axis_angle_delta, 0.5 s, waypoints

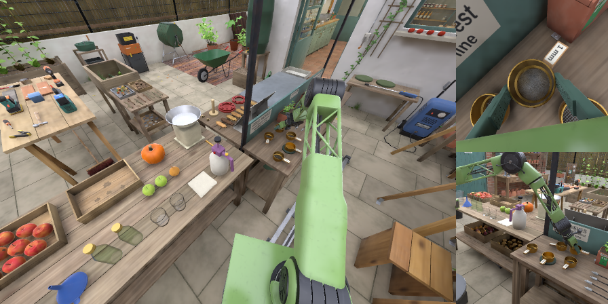R 1151 21 65, 50 29 -82, 49 -87 -1, 81. Camera 17 214 915, 65 16 -74, 24 -97 0

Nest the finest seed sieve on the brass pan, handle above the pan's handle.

position: -5.9 -3.3 3.6; rotation: -0.03 0.09 -1.00 35.6; gripper: 6.8
